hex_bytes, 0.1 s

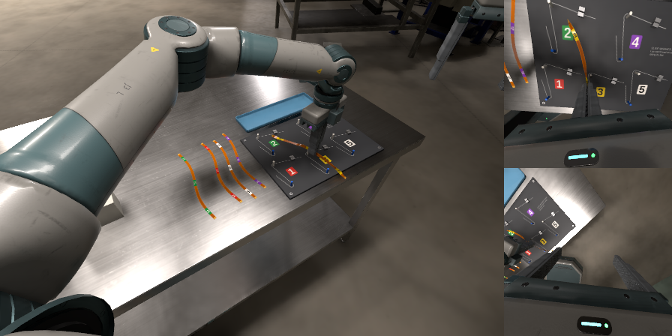R 479 285 519, 0 100 0, 95 0 -32, 128. L 182 526 541, 0 100 0, 73 0 69, 1. Camera 1428, 0 75 66, 100 0 0

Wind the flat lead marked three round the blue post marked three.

8008008008008008000008098008427FF801841F70
